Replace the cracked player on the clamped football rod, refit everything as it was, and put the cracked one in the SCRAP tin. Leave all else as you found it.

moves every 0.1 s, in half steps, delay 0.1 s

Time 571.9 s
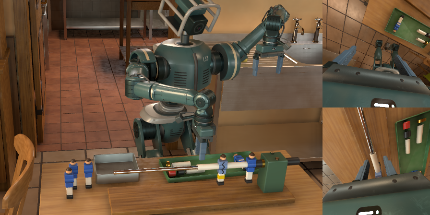C523 R548706620500600500480500598040e487657664 L617657722500600501409500459110e640609793

R526552495
R508548496
R501532498
R500514500
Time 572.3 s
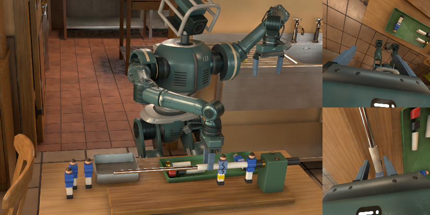C523 R552715619500600500480500598040e491661664 L617657722500600501409500459110e640609793

R500504500
hold
hold
hold
R500500500500500500460
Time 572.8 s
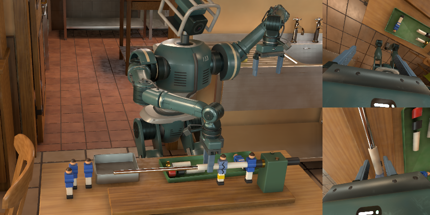C523 R552716619500600500480500598040e491662664 L617657722500600501409500459110e640609793

hold
hold
hold
hold
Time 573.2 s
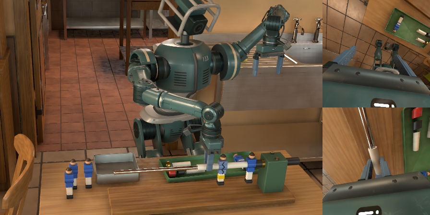C523 R552716619500600500480500598021e491662664 L617657722500600501409500459110e640609793

hold
R491498498
R475498496
R447500490
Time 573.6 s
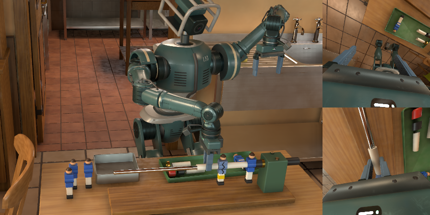C523 R549716619500600500480500598021e489662663 L617657722500600501409500459110e640609793

R419500483
R400500479
R395500479
R393500478
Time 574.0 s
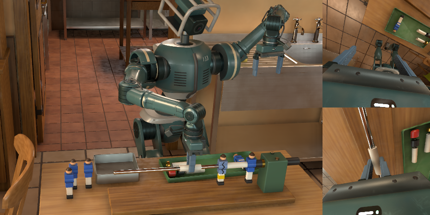C523 R530716615500600500480500598021e472662664 L617657722500600501409500459110e640609793

R393500478e429494513
R390500478
R392498480
R393500478
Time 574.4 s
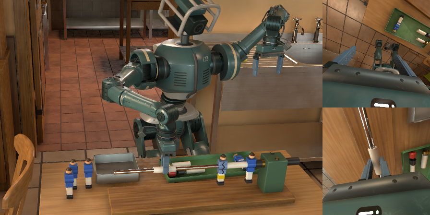C523 R507716610500600500480500598021e457662667 L617657722500600501409500459110e640609793

R393500478
R393500478
R392500477
R392500480
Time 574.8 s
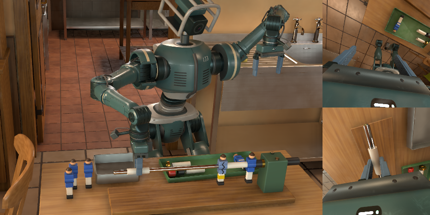C523 R483716605500600500480500598021e447662671 L617657722500600501409500459110e640609793

R392500480
R393500478
R395500479
R408500495
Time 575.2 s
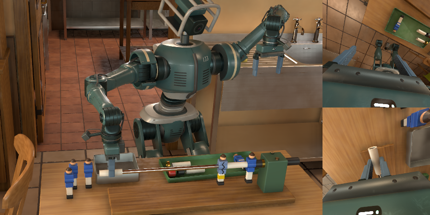C523 R460716601501600500480500598021e443663674 L617657722500600501409500459110e640609793

R431500520
R466502550
R505504575
R537508589e437500555
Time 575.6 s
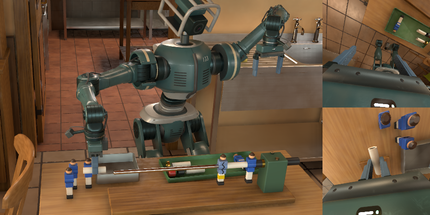C523 R452716610500600500480500598021e431664682 L617657722500600501409500459110e640609793

R570512587e458498541
R596514579501498498500e481500518
R609518572e498502503
R611518568501498498500
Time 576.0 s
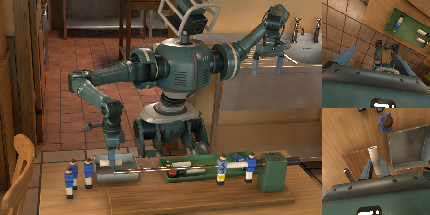C523 R470719627500600499479500598021e425663688 L617657722500600501409500459110e640608793

R613518570
R611518568501498498500
R610518570
R609516569501498498500e543500460
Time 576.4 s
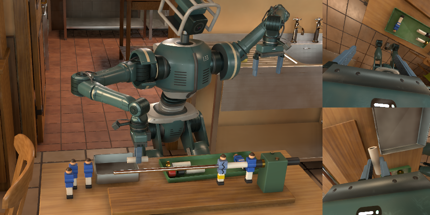C523 R493723642500600500477500597021e430665683 L617657722500600501409500459110e640608793

R609518569e551500456
R610518567500498500500e564502453
R609518569500496500500e572504452
R607516568
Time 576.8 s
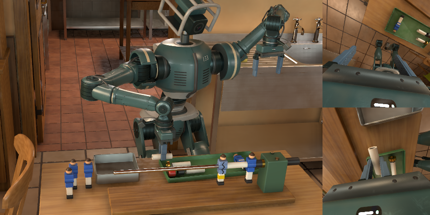C523 R516727657500600500476500597021e443665673 L617657722500600501409500459110e640609793

R607516568501498498500
R607516568
R607516568
R599522564500498500500
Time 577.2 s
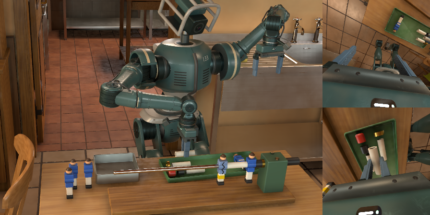C523 R539730672500600500475500597021e465668665 L617657722500600501409500459110e640609793

R581536552
R557550537e565520495
R529556518e536522500
R509552505
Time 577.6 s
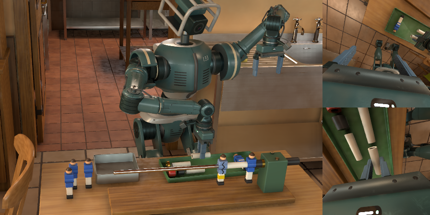C523 R552740680499600500474500596021e480672663 L617657722500600501409500459110e640609793

R500538500
R500520500
R500510500
R500506497
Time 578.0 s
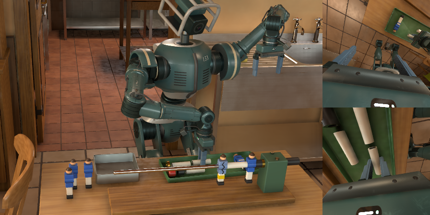C523 R552746680500600500474500597021e481675664 L617657722500600501409500459110e640609793

R498504499
R498504499500500500500
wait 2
R498502499
R498500499
hold
R500500500500500500513
hold
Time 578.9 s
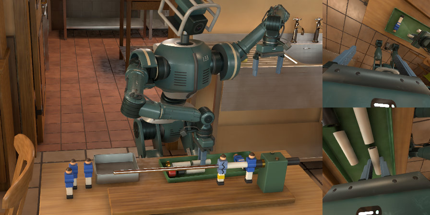C523 R552746680500600500474500596022e480675664 L617657722500600501409500459110e640609793

hold
hold
hold
hold
R500482500500500500506
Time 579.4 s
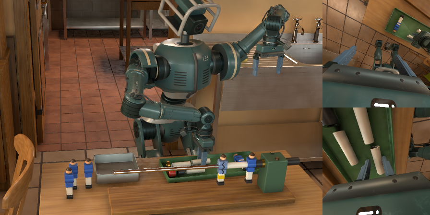C523 R552746680500600500473500596034e480675664 L617657722500600501409500459110e640609793

R500458497500500500514
R503426487
R506402472
R511400443500502500500
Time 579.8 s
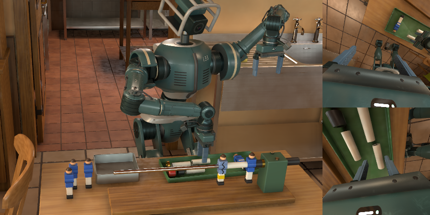C523 R553734678500600500473500596048e479668663 L617657722500600501409500459110e640609793

R516412417
R521424397502504501500
R523430392500504500500
R524432390500504500500
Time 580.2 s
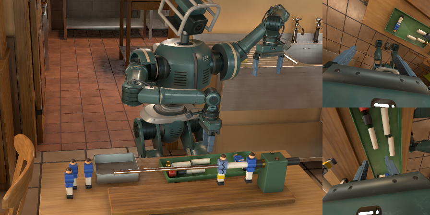C523 R557716659500600501476499597048e482661663 L617657722500600501409500459110e640609793

R524432390499504502500
R524436390
R523446392497504500500
R519480406
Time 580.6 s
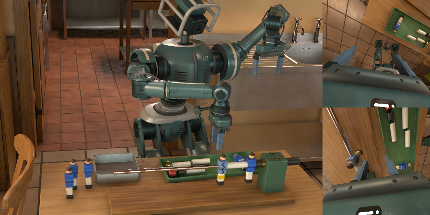C523 R562701636500600501478499598048e495654665 L617657722500600501409500459110e640609793

R515518425498502499500
R509554452
R504576478
R502576491
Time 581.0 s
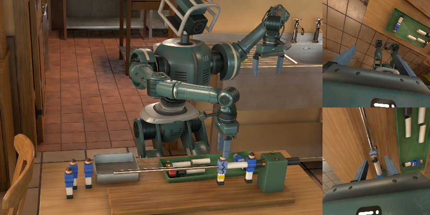C523 R565706623500600501479499598048e504659667 L617657722500600501409500459110e640609793

R500562497
R500538500
R500518500
hold
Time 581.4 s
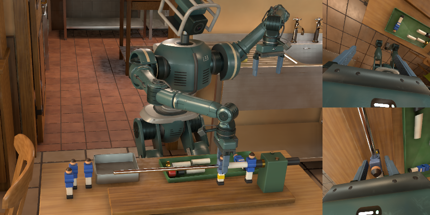C523 R565718622500600500479500598048e504663666 L617657722500600501409500459110e640609793

hold
hold
R500500500499500502460
R500500500500500500460
R500498500500500500460
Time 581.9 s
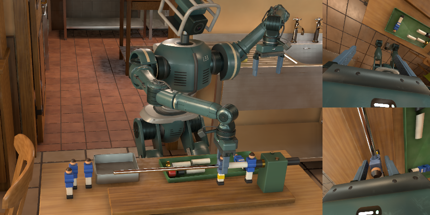C523 R565718622500600500479500598039e504663666 L617657722500600501409500459110e640609793

R500500500500502500466
hold
R500500500500500500500
R491500498
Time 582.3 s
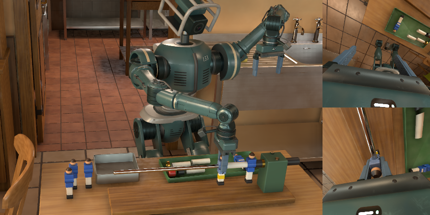C523 R565718622500600500480500598024e504663666 L617657722500600501409500459110e640609793

R475500496
R450500489
R419500483
R400500479
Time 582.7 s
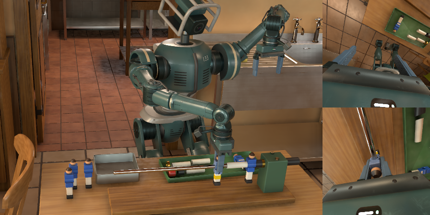C523 R557718621500600500480500598024e493663664 L617657722500600501409500459110e640609793

R393500478
R393500478
R393500478
R393500478
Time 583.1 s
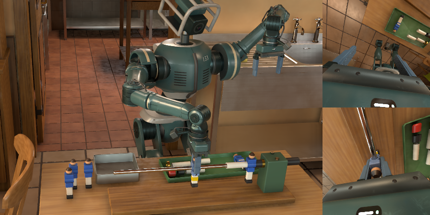C523 R534718616500600500480500598024e474663664 L617657722500600501409500459110e640609793

R393500478
R393500478
R393500478e434496520
R393500478e443492519
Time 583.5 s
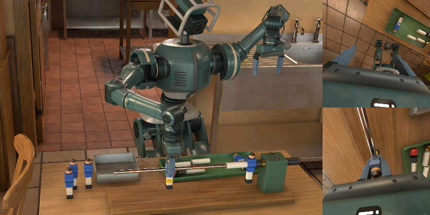C523 R511718611500600500480500598024e458663667 L617657722500600501409500459110e640608793

R393500478
R393500478
R392500480
R393500481
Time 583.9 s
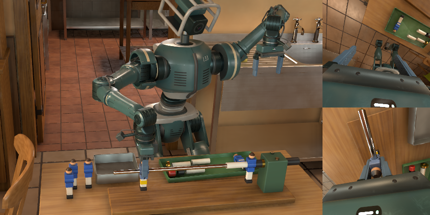C523 R488718606500600500480500598024e448663671 L617657722500600501409500459110e640609793

R393500478
R395500482
R400500486
R418500508499502502500
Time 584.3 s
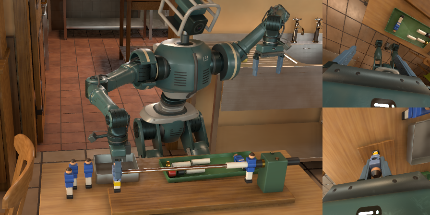C523 R466718602501600500480500598024e442663674 L617657722500600501409500459110e640609793

R446500544499504502500
R473498575500516500500
R489496595500538500500
R502494595501556498500
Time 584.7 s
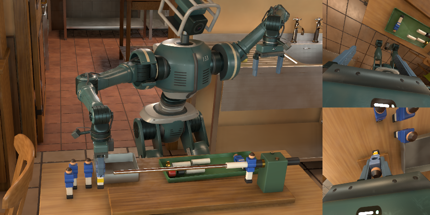C523 R455718613500600499489501599024e427664686 L617657722500600501409500459110e640609793

R514494584501564498500
R518494572503568500500
R520494566503570500500
R520494566501570498500
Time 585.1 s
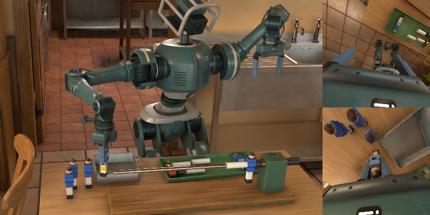C523 R457716630499600500535501594024e419664696 L617657722500600501409500459110e640609793

R518494565501568498500
R517494566501568498500
R518494565501568498500
R517494563501568498500
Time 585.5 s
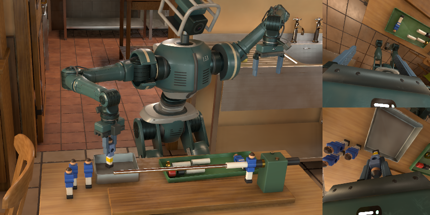C523 R461715644500600500576500564024e414664704 L617657722500600501409500459110e640609793

R515494562501566498500
R512498553500554500500
R509506535500538500500
R505512516501520498500
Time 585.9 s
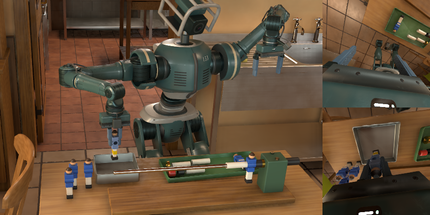C523 R464714656500600499596501527024e411664710 L617657722500600501409500459110e640609793

R502510507
R502506501500502500500
hold
hold
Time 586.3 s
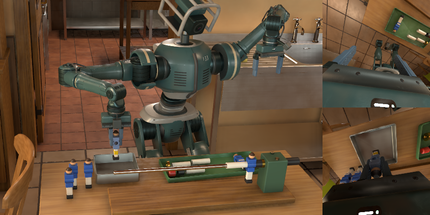C523 R465716658500600500598500520024e411664710 L617657722500600501409500459110e640609793

hold
hold
R498506503512500501500
R498512509524500506500
R499522514541500509500
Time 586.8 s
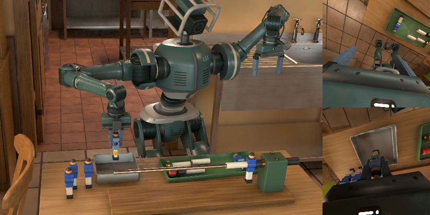C523 R464717659498600508598500520024e412664707 L617657722500600501409500459110e640609793

R498528519554500512500
R496530522561502512500e545502429 Le502500501
R496530522561502512508
R498536516550500511500
